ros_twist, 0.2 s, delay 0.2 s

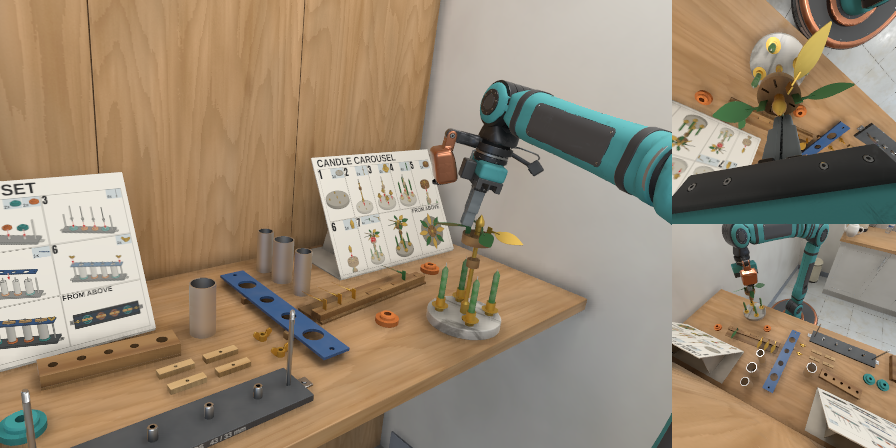R 454 -220 225, 14 11 -98, -61 79 0, 1. Camera 56 700 517, 59 -74 -32, -77 -64 8

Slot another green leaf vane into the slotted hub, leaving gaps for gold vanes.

twist: {linear: {x: -0.003, y: -0.002, z: -0.002}, angular: {x: 0.00, y: 0.01, z: 0.04}}
gripper: {position: 0.007}
